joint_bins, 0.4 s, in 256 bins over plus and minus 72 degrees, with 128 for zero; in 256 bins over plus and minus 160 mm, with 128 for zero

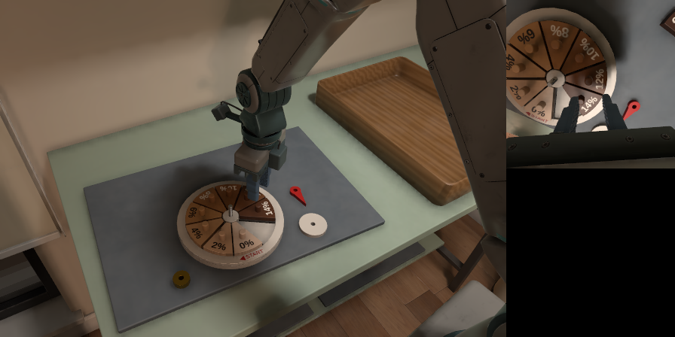R joints -2 36 -3 112 3 33 -29, 532 -5 82, 0 0 -100, 43 -90 0, 34. Torso joints 581. Base. Camera 110 333 639, 58 -44 -69, -59 -81 3

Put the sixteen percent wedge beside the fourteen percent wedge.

126 145 111 96 146 146 176 78 128 128 128 128
